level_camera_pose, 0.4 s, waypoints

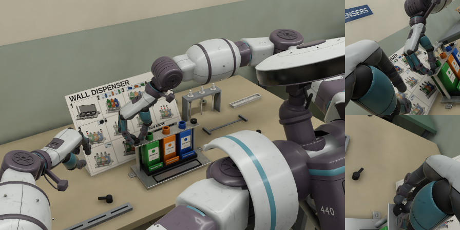R -137 715 1033, 1 100 0, -99 1 -12, 10, tips 16 43 152, 35 76 154, 9 72 153. L -272 657 854, 19 81 55, -27 58 -77, 4, tips 21 -41 153, 24 -76 155, 8 -54 93. Base. Camera 1671, -1 52 85, 100 2 0
R466679508501600500401501488010t500500500i500500500m500500500 L432664464519581555473558423004t500500500i500500500m500500500 B500500500

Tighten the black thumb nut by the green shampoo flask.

R466679508500600500403500525000t512532487i496482493m499486493 L432664464519581555473558423005t500499500
